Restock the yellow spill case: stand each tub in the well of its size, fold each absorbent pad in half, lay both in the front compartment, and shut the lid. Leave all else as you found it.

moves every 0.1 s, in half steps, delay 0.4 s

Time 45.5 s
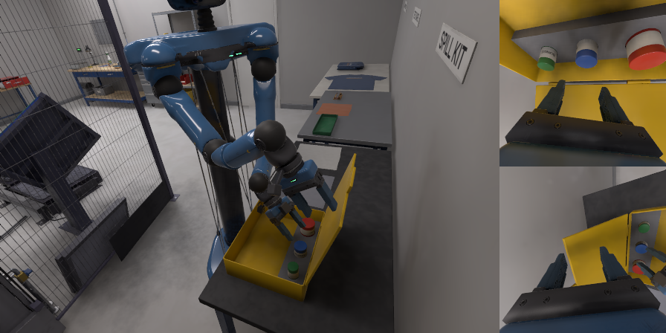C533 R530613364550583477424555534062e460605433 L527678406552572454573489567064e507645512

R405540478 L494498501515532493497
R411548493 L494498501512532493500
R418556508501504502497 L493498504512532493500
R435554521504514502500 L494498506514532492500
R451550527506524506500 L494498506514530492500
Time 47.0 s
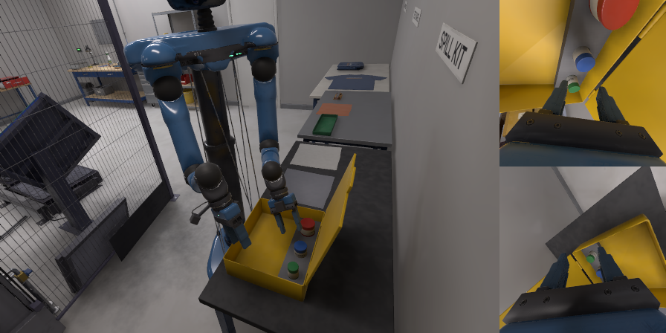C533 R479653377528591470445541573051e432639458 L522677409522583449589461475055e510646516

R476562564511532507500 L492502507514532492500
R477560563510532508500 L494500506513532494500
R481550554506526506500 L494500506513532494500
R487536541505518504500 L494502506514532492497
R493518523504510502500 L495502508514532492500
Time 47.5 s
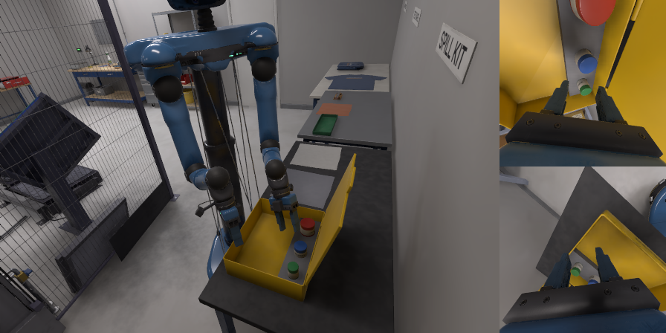C533 R472670395513595472469531590047e426646474 L520678410514588455573460445052e511646514

R497506507 L497500507514532492495
L496500505514530492500
L494502506515530493500
L495502508513532494500
L495500508512530493500
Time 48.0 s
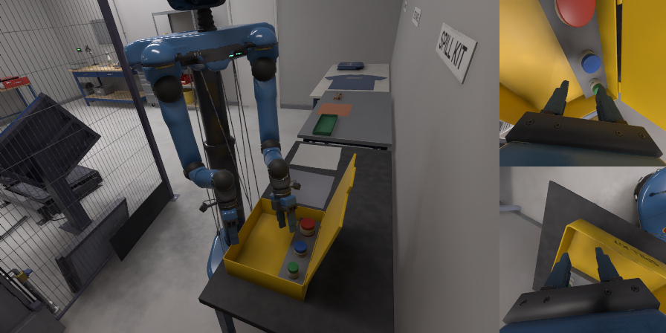C533 R469678404505596474482527595047e423648482 L519678412508593463549465421052e512644511

R501500502 L497500507510524494500
L498500504509518495500
L499498503505512497500
hold
hold
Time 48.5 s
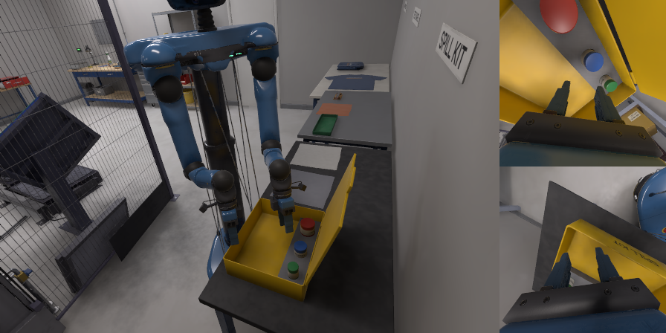C533 R469678404505596474481526595047e423648482 L518678414505596473523473407047e512643507

hold
B499501503
B497502511
B494504520
B492506530
B489508539
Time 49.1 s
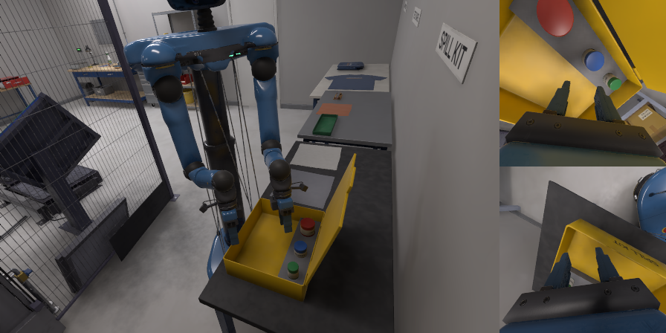C533 R469679404506596474481526595047e423648482 L518678414505597475518475405047e512642506

B486509548
B484510555
B482511562
B481512567
B479513573
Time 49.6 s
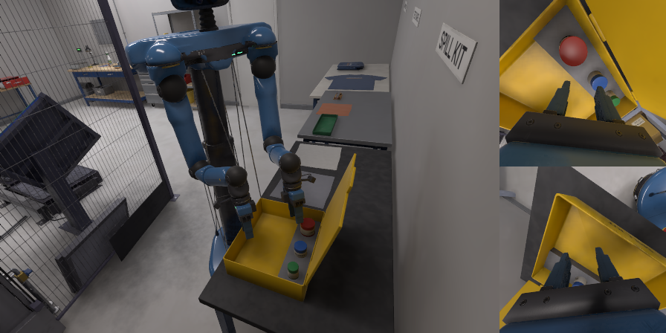C533 R487679413509596475469526591047e431648485 L534678429508597476530475408047e516642520

B478514577
B477514578
B477514580
B477514580
B477514578
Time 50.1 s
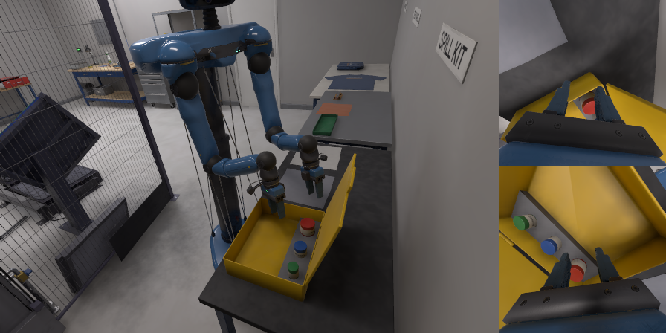C533 R519679439515596478446526580047e447648493 L560678467514597479553475419047e519642550

B478514575
B479513572
B481512567
L499500498 B483511562
B485510555
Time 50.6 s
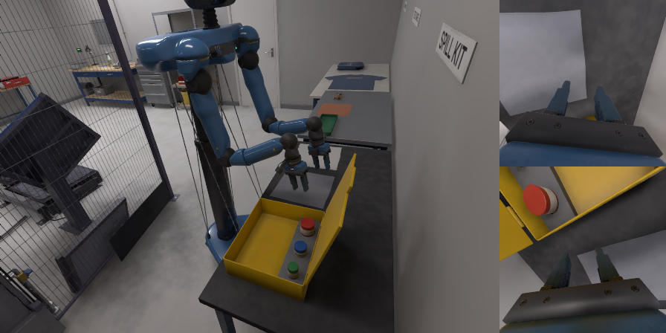C533 R545679478521596484425526561047e460648508 L577678517520597484575475439047e513642584

B487509547
B489507538
B492505529
B494504520
B497502510
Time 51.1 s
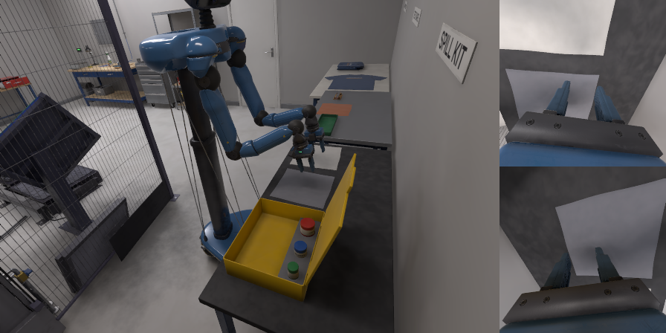C533 R557678511524596488413526542047e468648521 L579678556523597488587474457047e502642607

hold
hold
hold
hold
hold
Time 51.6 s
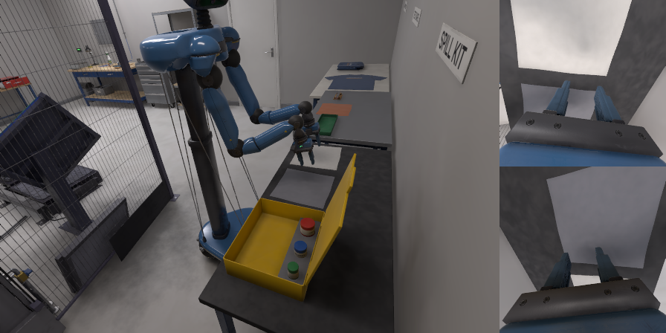C533 R559678521525596490411527537047e469648525 L578678567524597490589474463047e498642613

R500500504 L500500504
R507508519501500502500 L507508519501500502500
R514516538503500505500 L514518538503500505500
R522526559502500508500 L524526558502500508500
R527532572503500510500 L529532571503500510500
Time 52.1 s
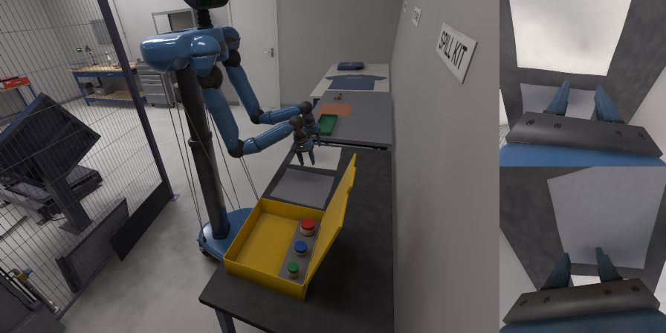C533 R559679521525596490411526537047e469648525 L578678567524597490589475463047e498642613

R529534578505500511500 L532536579505500511500
R530532580505502511500 L530536580505500511500
R529532578506502510500 L529534578503500510500
R529534578506500510500 L531532577505500509500
R529534578506500510500 L531534577505502509500
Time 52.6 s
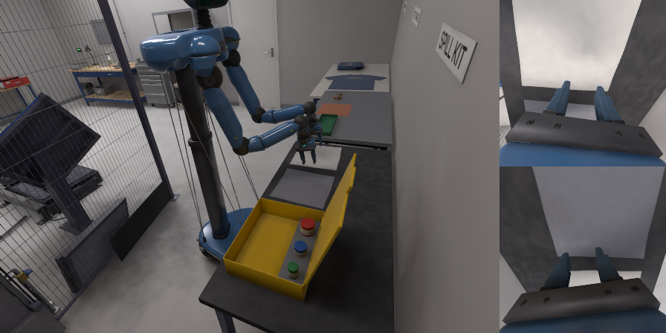C533 R565686537517598493409518538047e478646529 L584686583516598493591483462047e502642617

R529532578505500509500 L531534577505502509500
R529532578505500509500 L529534578506500510500
R527530575505500511500 L530530576505500509500
R521524558505500509500 L522524559504500507500
R514514538503500505500 L514516538503500505500
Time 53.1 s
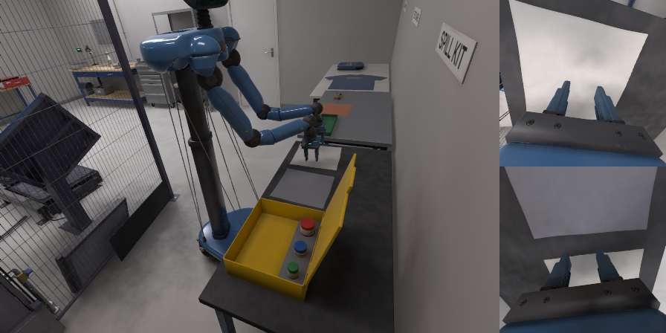C533 R573696559507600497408507539047e493639538 L592696605506600497591493460047e510638623

R505508520 L507508519
R502502508 L503500505
hold
hold
hold
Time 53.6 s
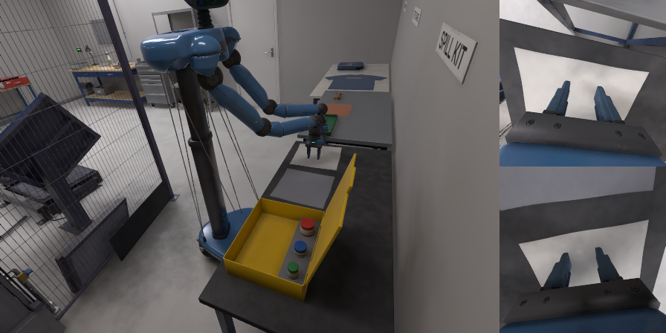C533 R578702573500600499408500539047e504630545 L598702619500600500592500460047e519634627

hold
R500514500 L500514500
R499528498 L500528500
R501534497 L500536500
R502534499 L500536500500498500500
